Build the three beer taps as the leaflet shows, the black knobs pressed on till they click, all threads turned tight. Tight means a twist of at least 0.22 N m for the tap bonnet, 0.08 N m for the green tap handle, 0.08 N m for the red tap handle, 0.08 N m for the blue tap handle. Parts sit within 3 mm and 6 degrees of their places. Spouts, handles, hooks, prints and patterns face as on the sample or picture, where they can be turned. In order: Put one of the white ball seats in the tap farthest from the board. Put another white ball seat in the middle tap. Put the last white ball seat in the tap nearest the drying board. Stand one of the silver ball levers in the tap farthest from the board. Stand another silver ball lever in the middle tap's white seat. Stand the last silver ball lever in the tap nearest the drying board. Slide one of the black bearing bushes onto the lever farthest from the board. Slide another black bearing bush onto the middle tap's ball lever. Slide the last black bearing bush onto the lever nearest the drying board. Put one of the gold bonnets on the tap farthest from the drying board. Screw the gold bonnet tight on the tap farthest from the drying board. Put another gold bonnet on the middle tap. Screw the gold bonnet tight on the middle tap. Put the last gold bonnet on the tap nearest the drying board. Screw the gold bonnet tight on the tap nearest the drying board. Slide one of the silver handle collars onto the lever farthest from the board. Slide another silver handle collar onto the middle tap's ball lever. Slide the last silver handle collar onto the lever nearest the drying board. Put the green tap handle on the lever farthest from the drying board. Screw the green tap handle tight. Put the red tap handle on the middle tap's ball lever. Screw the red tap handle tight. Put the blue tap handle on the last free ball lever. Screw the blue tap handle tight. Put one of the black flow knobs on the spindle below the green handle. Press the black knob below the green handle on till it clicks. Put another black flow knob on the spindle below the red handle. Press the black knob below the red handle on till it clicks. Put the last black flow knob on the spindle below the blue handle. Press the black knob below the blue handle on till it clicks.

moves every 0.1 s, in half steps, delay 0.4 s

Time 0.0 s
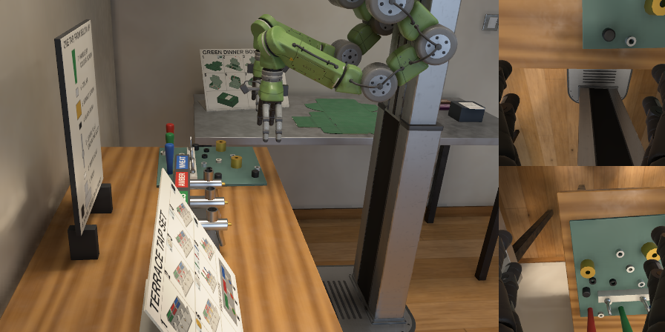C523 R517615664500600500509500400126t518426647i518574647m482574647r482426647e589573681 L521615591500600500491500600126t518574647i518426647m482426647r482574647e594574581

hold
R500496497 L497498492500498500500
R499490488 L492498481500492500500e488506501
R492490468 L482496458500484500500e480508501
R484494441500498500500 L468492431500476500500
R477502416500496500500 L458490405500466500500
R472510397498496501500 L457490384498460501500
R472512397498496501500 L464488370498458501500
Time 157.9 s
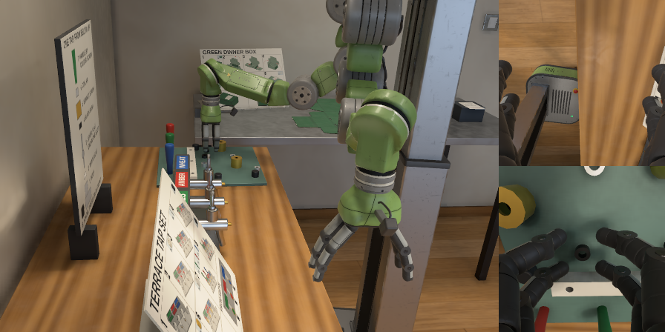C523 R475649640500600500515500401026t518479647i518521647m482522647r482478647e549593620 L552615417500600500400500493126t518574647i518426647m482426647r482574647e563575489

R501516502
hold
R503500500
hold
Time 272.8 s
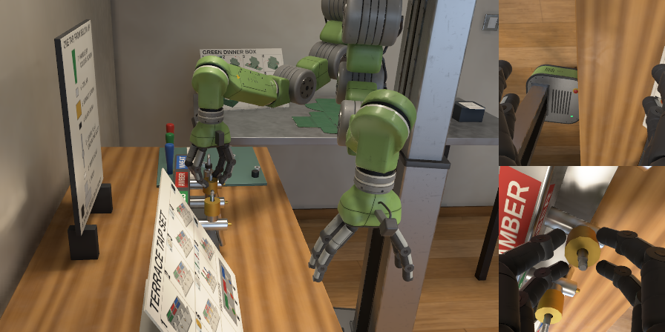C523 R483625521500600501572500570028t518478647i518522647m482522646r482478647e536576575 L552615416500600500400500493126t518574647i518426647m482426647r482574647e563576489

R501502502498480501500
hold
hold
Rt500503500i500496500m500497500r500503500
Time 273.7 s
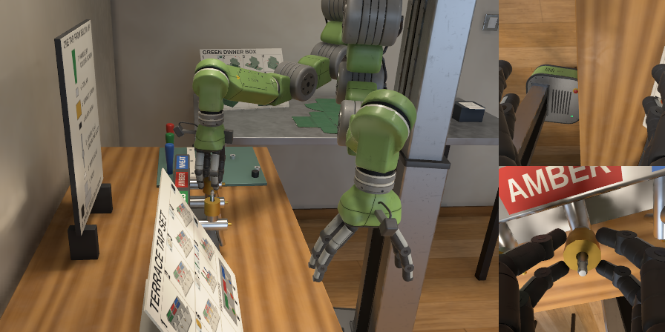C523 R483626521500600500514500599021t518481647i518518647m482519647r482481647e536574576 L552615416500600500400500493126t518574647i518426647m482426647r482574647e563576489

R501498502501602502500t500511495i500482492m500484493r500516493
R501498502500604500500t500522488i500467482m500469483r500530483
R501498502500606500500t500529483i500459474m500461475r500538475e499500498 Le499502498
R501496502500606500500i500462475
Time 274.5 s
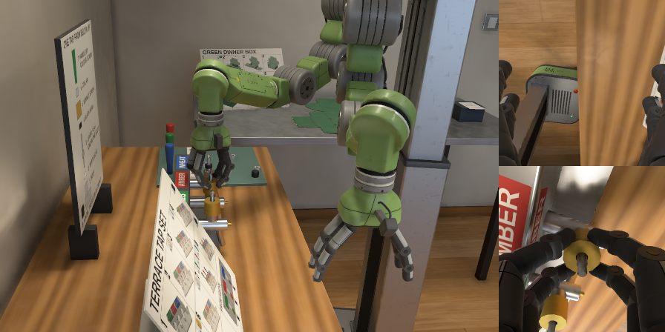C523 R483626521501600500596499529004t521493643i518512645m482513645r482486645e536577576 L552615416500600500400500493126t518574647i518426647m482426647r482574647e563576489

R501496502500606500500
R501496502500598500500
R501496502500562500500
hold
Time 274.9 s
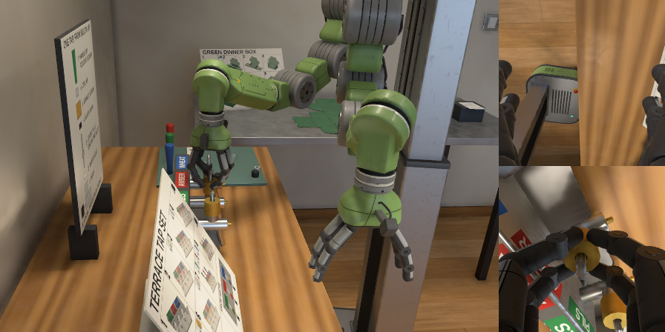C523 R483627521500600500587500452002t521494642i518512645m482513645r482486645e536581576 L552615416500600500400500493126t518574647i518426647m482426647r482574647e563576489

Rt497512493i500469482m500471483r500531483
Rt497510495i500473486m500475487r500527486
R500496503500508500500
R500496503500544500500t497513493i500469483m500471484r500531483
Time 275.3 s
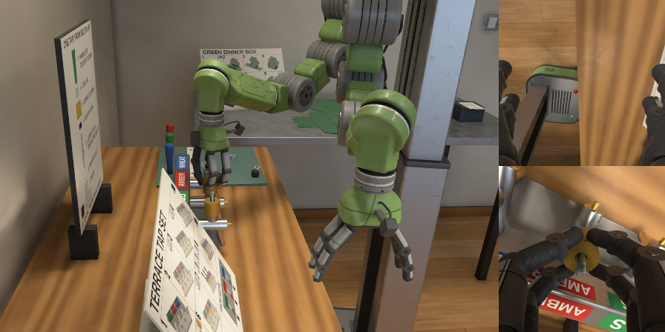C523 R483627521500600500555500417002t521494642i518512645m482513645r482486645e535582575 L552615416500600500400500493126t518574647i518426647m482426647r482574647e563576489

R500496503500582500500t497516490i500466479m500467480r500534479
R500496503500600500500t497518489i500463476m500464477r500538476
R500496503500604500500
R501496504500606500500
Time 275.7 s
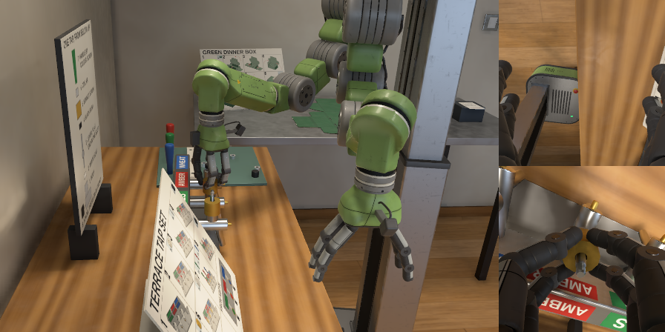C523 R483627521500600500535500406002t521494643i518512645m482513645r482486646e535582575 L552615416500600500400500493126t518574647i518426647m482426647r482574647e563576489

R501496504500606500500
R502496503500604500500
R502496503500598500500
R502496503500564500500
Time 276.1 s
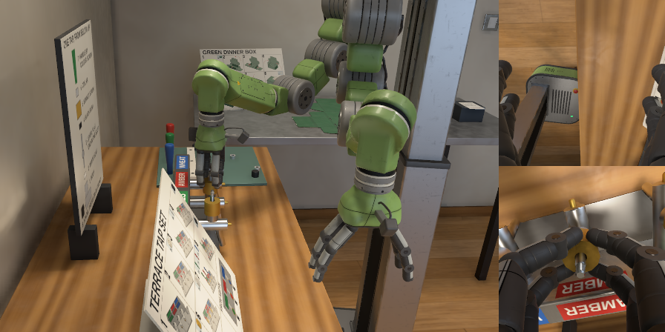C523 R483627521500600500459500409002t522494643i518512645m482513645r482486646e535584575 L552615416500600500400500493126t518574647i518426647m482426647r482574647e563576489

hold
hold
hold
R502494503t498515490i500467479m500467480r500534479
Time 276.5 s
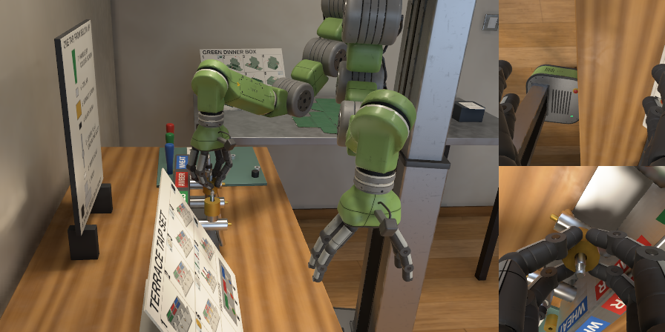C523 R483627521500600500417500444002t522494643i518512645m482513645r482486646e535585574 L552615416500600500400500493126t518574647i518426647m482426647r482574647e563576489

R502492503t498504497i500483490m500482491r500519490
R502490503t499489502i500503499m500502499r500500499
R502486503t499485504i500511501m500509501r500492501
R504480505t498484504i500512502m500510501r500491501
R505476503t498487503i500511502m500510502r500492501
R504464502t497496501i500504501m500504501r500496500
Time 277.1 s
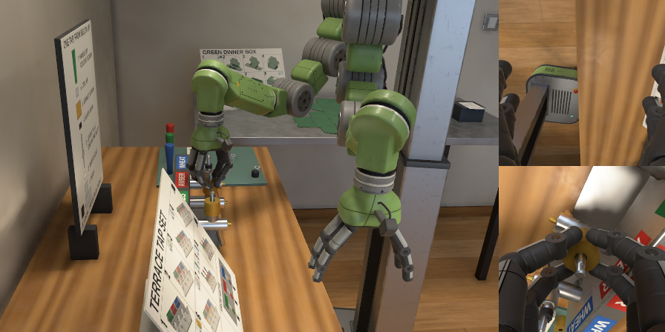C523 R483627521500600500417500444003t522492643i518512645m482514645r482485646e535585574 L552615416500600500400500493126t518574647i518426647m482426647r482574647e563576489

R501444502t498501500m500500501r500499500
R498428507500494500500i500499500m500498500r500501500
R495424517500484500500i500499500
R490446539500462500500r500501500
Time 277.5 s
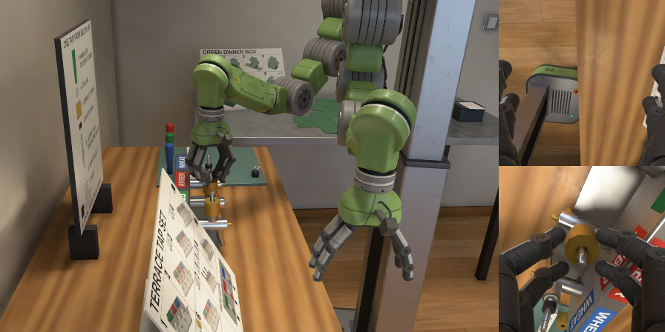C523 R483621521500600500416500445034t519474647i518524647m482524647r482476647e534583574 L552615417500600500400500493126t518574647i518426647m482426647r482574647e563576489

R480476559500438500500i500499500r500501500
R471502574502422499500
R468518582502412499500
R467524584500408500500
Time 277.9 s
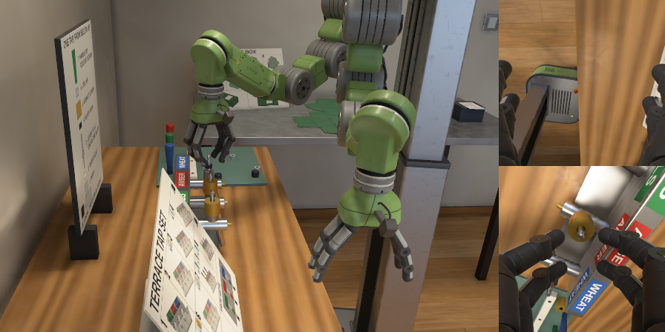C523 R482607524499600500422499437030t518477647i518523647m482523647r482477647e533573575 L552615416500600500400500493126t518574647i518426647m482426647r482574647e563576489

R467524584500406500500
R469524586500406500500
R470524585500408500500
R469524586501408502500
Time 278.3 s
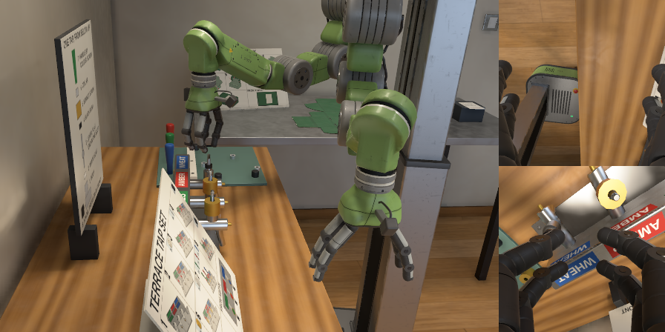C523 R474610542500600499480500402029t518477647i518523647m482523647r482477647e533572585 L552615416500600500400500493126t518574647i518426647m482426647r482574647e563576489

R467524584501408502500
R467524584501406502500
R469526586501406502500
R469524586500408500500
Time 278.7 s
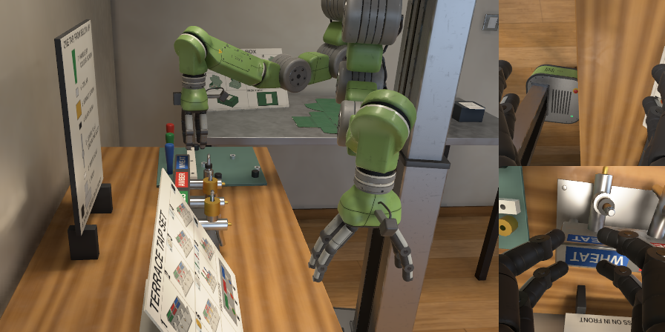C523 R468614558501600499541499409029t518477647i518522647m482523647r482477647e533572594 L552615416500600500400500493126t518574647i518426647m482426647r482574647e563576489

R469528583500410500500
R472542571501422502500
R479562557501438502500
R490578533501464502500
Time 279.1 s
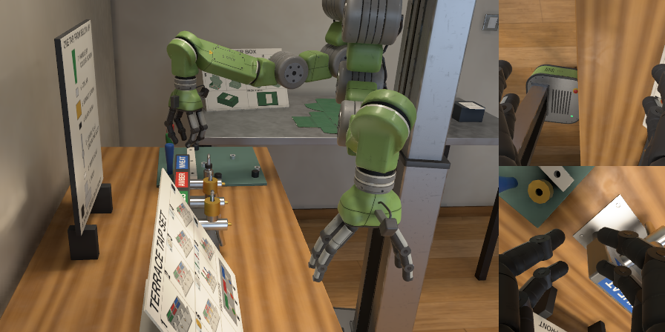C523 R460621577501600500591499458029t518477647i518522647m482523647r482477647e532571602 L552615416500600500400500493126t518574647i518426647m482426647r482574647e563576489

R497584512500486503500
R501566502
R504542499
R504520499
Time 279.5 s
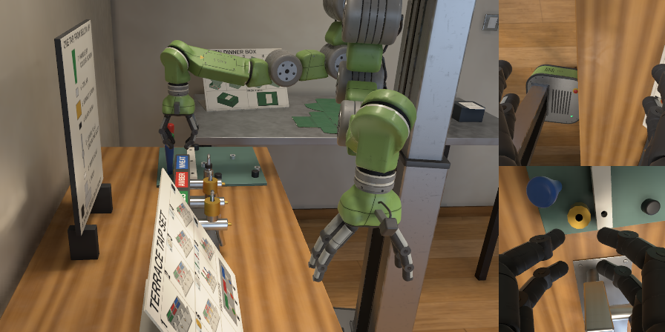C523 R454632591501600500600499510029t518477647i518522647m482523647r482477647e529574606 L552615416500600500400500493126t518574647i518426647m482426647r482574647e563576489

hold
hold
R501510502
R501522502
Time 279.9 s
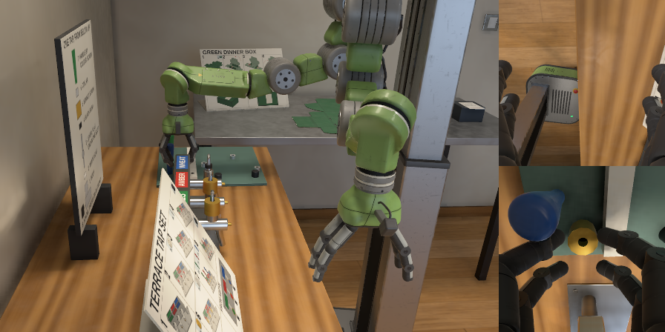C523 R454645592500600500599500513029t518477647i518522647m482523647r482477647e530579606 L552615416500600500400500493126t518574647i518426647m482426647r482574647e563576489

R501526502
R500522500
R501512502
hold
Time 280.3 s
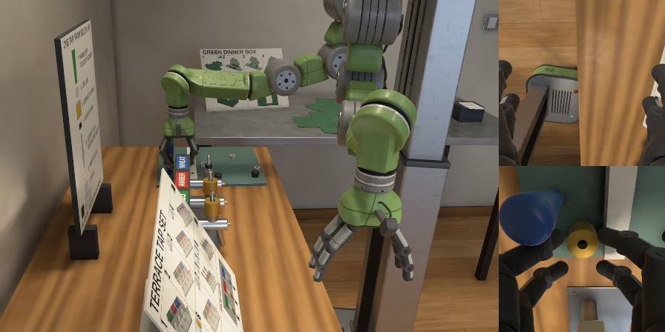C523 R454647592500600500599500513029t518477647i518522647m482523647r482477647e530580606 L552615416500600500400500493126t518574647i518426647m482426647r482574647e563576489

hold
hold
Rt500506500i500495500m500495500r500505500
hold
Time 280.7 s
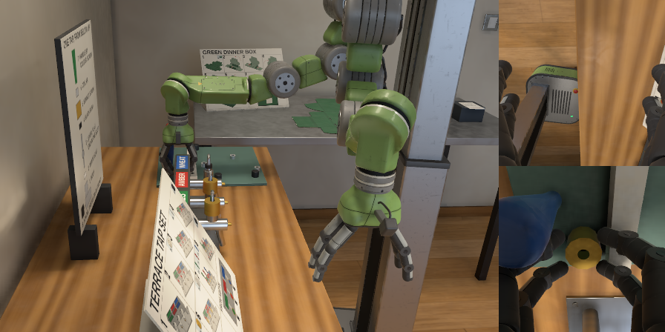C523 R454651592500600500599500513029t518477647i518522647m482523647r482477647e529581606 L552615416500600500400500493126t518574647i518426647m482426647r482574647e563576489

Rt500506500i500494500m500495500r500505500
Rt500506500i500494500m500494500r500505500
Rt500506500i500494500m500499500r500505500
Rt500501500i500500499r500505500
Rt500505498i500493497m500493497r500506498
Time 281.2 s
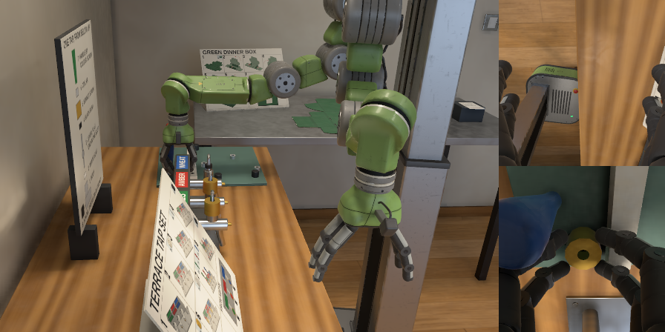C523 R454651592500600500599500513019t518483647i518518647m482519647r482482647e530581606 L552615416500600500400500493126t518574647i518426647m482426647r482574647e563576489

Rt500511495i500483493m500482493r500513494
Rt500516492i500475489m500475489r500520490
Rt500516493i500475489m500475489r500522490
Ri500478490r500522490
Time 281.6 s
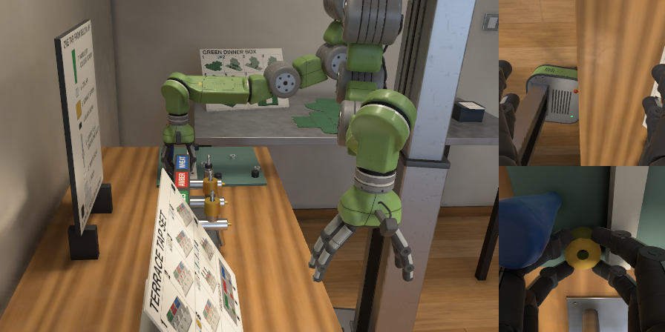C523 R454650592500600500599500513017t518484648i518518647m482519647r482484647e530581606 L552615416500600500400500493126t518574647i518426647m482426647r482574647e563576489

R501496502i500482491m500478490
R501486502t499510495r500523489
R501472502
R501466502
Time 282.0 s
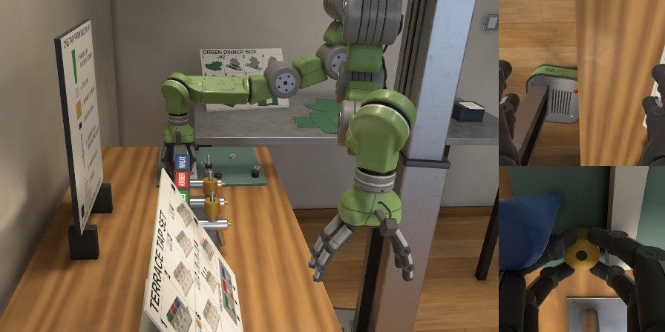C523 R454651592500600500599500513004t519491645i518511645m482515646r482484646e530581606 L552615416500600500400500493126t518574647i518426647m482426647r482574647e563576489

R503468500
R503476500
hold
hold
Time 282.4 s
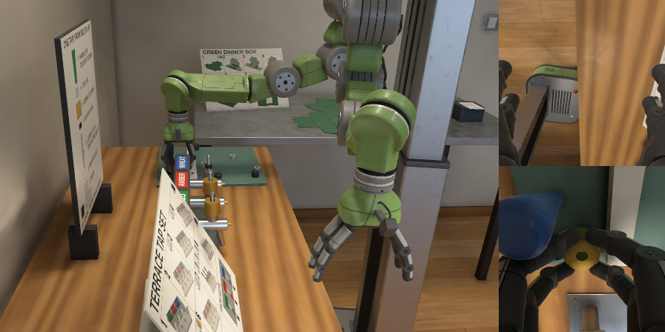C523 R454646592500600500599500513003t519492644i518511645m482515646r482484646e530579606 L552615416500600500400500493126t518574647i518426647m482426647r482574647e563576489

hold
hold
R502486503500498500500t499508496
R504470499500494500500
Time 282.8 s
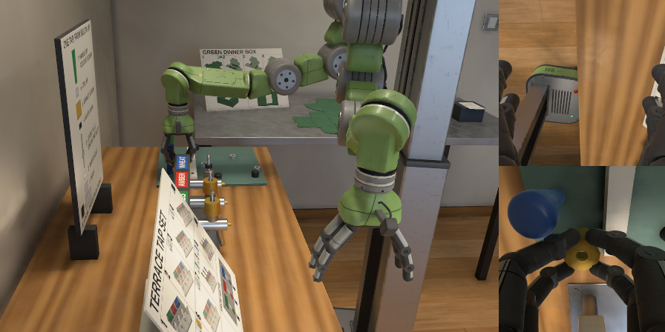C523 R454643592500600500599500513003t519492644i518511645m482515646r482484646e530578606 L552615416500600500400500493126t518574647i518426647m482426647r482574647e563576489

R513450487500478500500
R523436474500456500500
R532432460500434500500
R538438452500420500500
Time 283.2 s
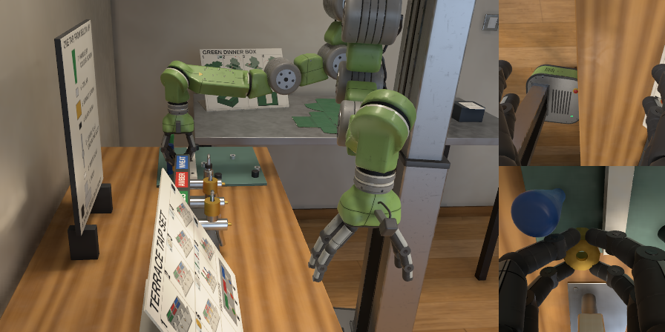C523 R454639591500600500599500517004t519491644i518511645m482515646r482484646e530577606 L552615416500600500400500493126t518574647i518426647m482426647r482574647e563576489

R542446449499414498500
R543454448500412497500
R542458447500412500500
R540462448500412500500e519488485
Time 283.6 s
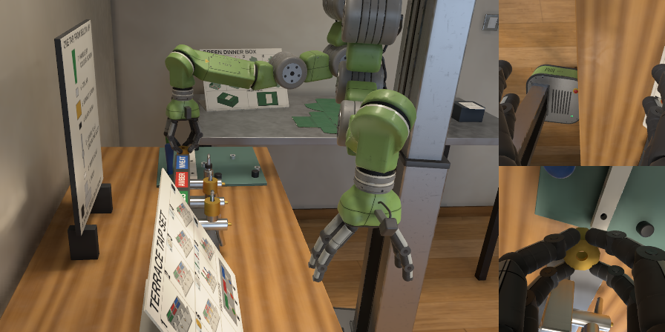C523 R460627583499600500582500557003t519492644i518511645m482515646r482484646e535572603 L552615416500600500400500493126t518574647i518426647m482426647r482574647e563576489

R543464448499412498500m501477489e513498484
R543464448499412498500e512498483
R542466449499412498500e511500481 Le500498500
R542470449502412499500e509494483
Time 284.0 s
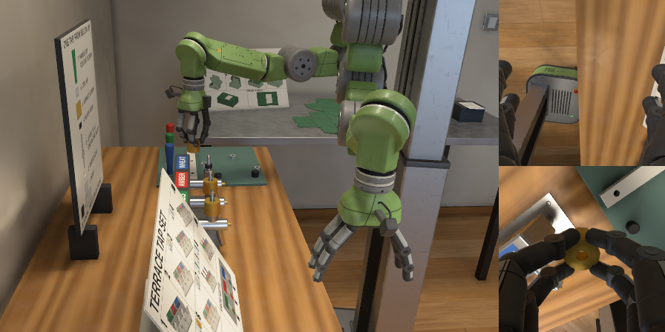C523 R470617570499600501520500598003t519492644i518511645m482515646r482484646e540567600 L552615416500600500400500493126t518574647i518426647m482426647r482574647e563576489

R538474452500418500500e509490483
R535480457499426498500e509490485
R526492472499450498500t499508497i501482491m501477489r501524488
R514502486499474498500
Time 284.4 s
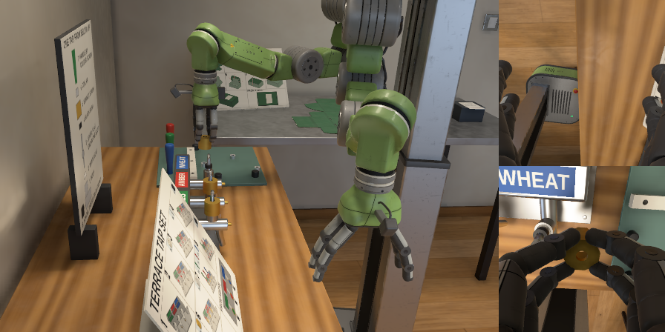C523 R479609558499600501456499590003t519492644i518511645m482515646r482484646e543566597 L552615416500600500400500493126t518574647i518426647m482426647r482574647e563576489

R506504495500488500500
hold
hold
hold
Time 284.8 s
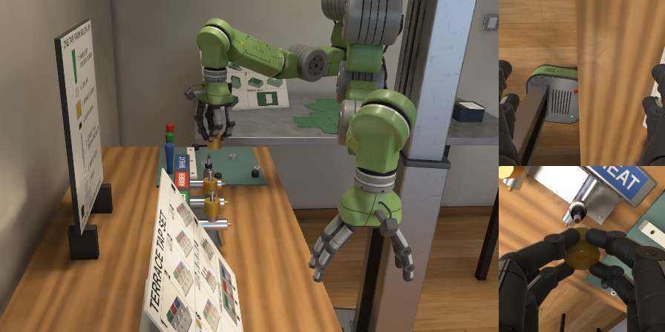C523 R483609552500600500429500570003t519491645i518511645m482515646r482484646e545565595 L552615416500600500400500493126t518574647i518426647m482426647r482574647e563576489

R496500495
R487502487
R485510484
R486518486
R492528493
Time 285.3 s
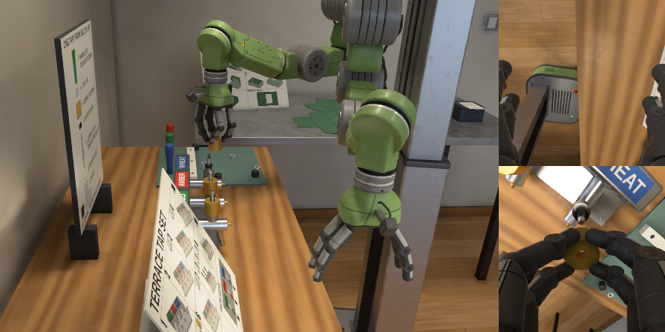C523 R483609552500600500429500570003t519492645i518511645m482515646r482484646e544565594 L552615416500600500400500493126t518574647i518426647m482426647r482574647e563576489

R500534500
R504532502i501482491m501477489r501524488
R502524503t498507497i501482492m501477489r501524488
R502518503i501482492m501477489r501524488
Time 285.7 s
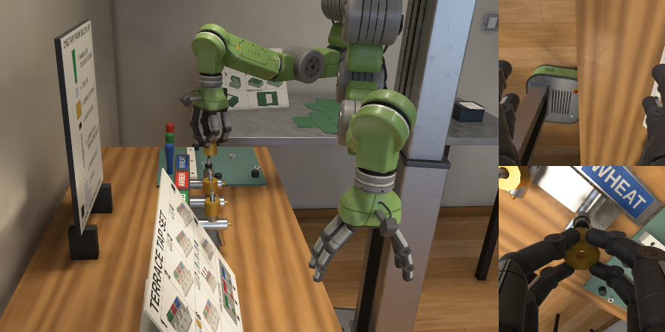C523 R480612548500600501429500570003t519492645i518511645m482515646r482484646e541567591 L552615416500600500400500493126t518574647i518426647m482426647r482574647e563576489

R502516503i501482492m501477489r501524488
R501516502i501483491m501477489r501524488
R501514504i501483491m501477489r501524488
R501508504i501483491m501477489r501524488
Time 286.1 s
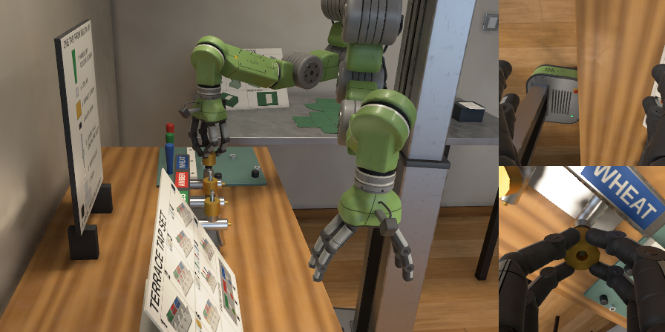C523 R480619548500600501429500570004t519491645i518511645m482515646r482484646e542571592 L552615416500600500400500493126t518574647i518426647m482426647r482574647e563576489

Ri501483491m501477489r501524487
Ri501483491m501477489r501524487
R503500500i501483491m501477489r501524488
R503502500i501483491m501477489r501524488
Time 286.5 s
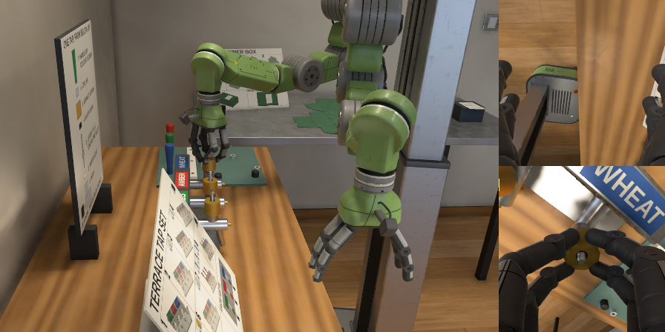C523 R479622549500600501429500570004t519491645i518511645m482515646r482484646e542572592 L552615416500600500400500493126t518574647i518426647m482426647r482574647e563576489

R501502502i501483491m501477489r501524488
R502504503i501483492m501477489r501524488
R502506503i501483492m501477489r501524488
R502504503i501483492m501477489r501524488
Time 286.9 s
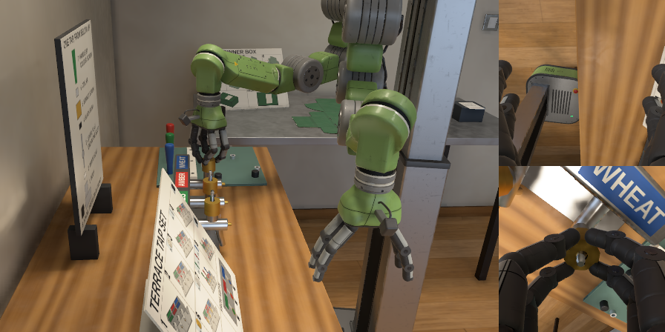C523 R479623549500600500429500570003t519491645i518511645m482515646r482484646e542573592 L552615416500600500400500493126t518574647i518426647m482426647r482574647e563576489

R502502503i501484492m501478490r501525488
Rt499509496i501484492m501478490r501525488
Ri501484492m501478490r501525488
Ri502484492m501478490r501525488
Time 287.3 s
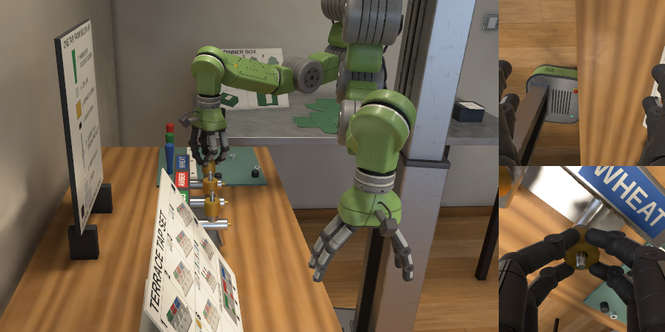C523 R479624548500600500429500570004t519490645i518510645m482514645r482484646e542573592 L552615416500600500400500493126t518574647i518426647m482426647r482574647e563576489

Ri502484492m501478490r501525488
Ri502484492m502478490r502525488
R502502503499508498500i502484492m502478490r502525488
R502502503499544498500i502484492m502478490r502525488
R502502503498584501500t498509496i502484492m502478490r502525488
R502502503498602501500i502484492m502478490r502525488
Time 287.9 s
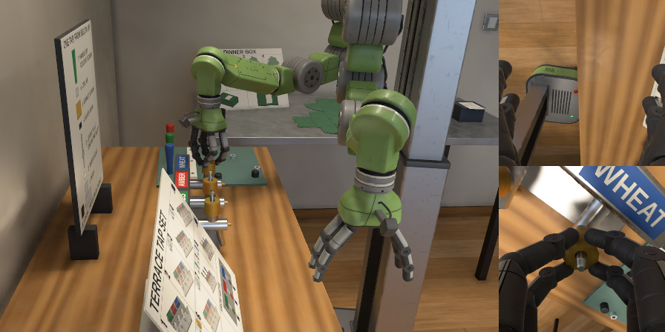C523 R479624548500600501429499570003t519491645i518510645m482514645r482484646e542573592 L552615416500600500400500493126t518574647i518426647m482426647r482574647e563576489

R502502503500606500500i502484492m502478490r502525488
R504502502499606498500i502484492m502478490r502525488
R504502502498606501500i502484493m502478490r502525488
R503502500498606501500i502484492m502478490r502525488
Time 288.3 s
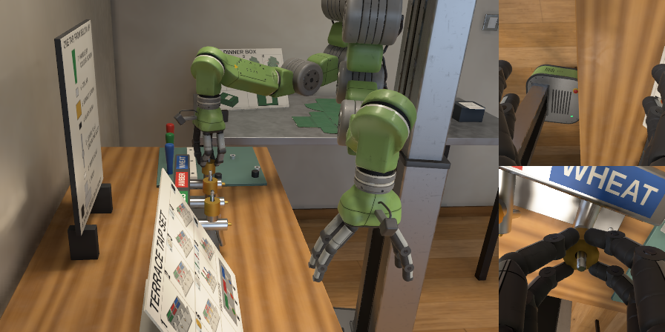C523 R479624549499600500473500596004t519490645i518510645m482514645r482484646e542576592 L552615416500600500400500493126t518574647i518426647m482426647r482574647e563576489

R503502500500606500500i502484493m502478490r502525488
R503502500500606500500i502484492m502478490r502525488
R503502500500606500500i502484492m502478490r502525488
R502502499498606501500i502484492m502478490r502525488
